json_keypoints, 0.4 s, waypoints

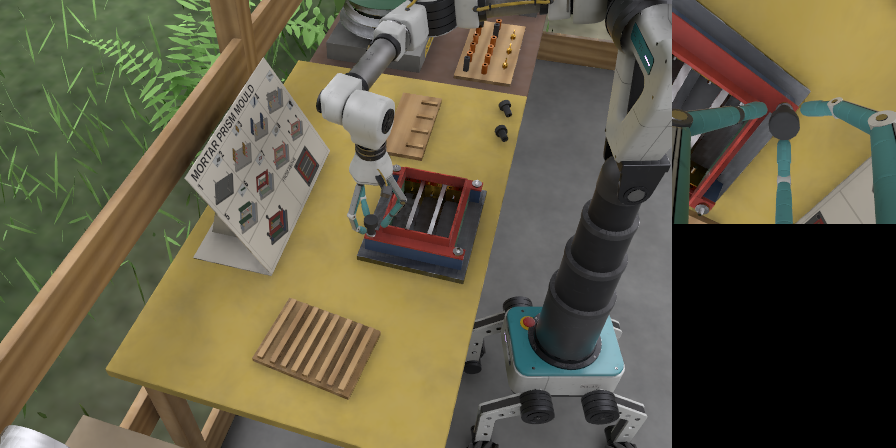R 536 60 101, 0 -1 -100, 99 -16 0, 40, tips 0 -27 199, 23 13 199, -23 13 199. Base. Camera 536 1020 1166, 5 -67 -74, -100 -3 -4
{"arm": {"points": [535.5, 61.0, 221.5, 505.7, 64.6, 101.4, 565.3, 55.2, 101.5], "thumb": [0.0, -26.6, 199.0], "index": [22.9, 13.1, 199.4], "middle": [-23.1, 13.4, 199.4]}, "base": [0.0, 0.0, 0.000]}

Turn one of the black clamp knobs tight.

{"arm": {"points": [535.1, 60.4, 221.7, 516.0, 41.4, 101.7, 555.5, 77.8, 101.7], "thumb": [0.0, -22.6, 199.0], "index": [18.9, 11.0, 199.4], "middle": [-19.1, 11.4, 199.4]}}
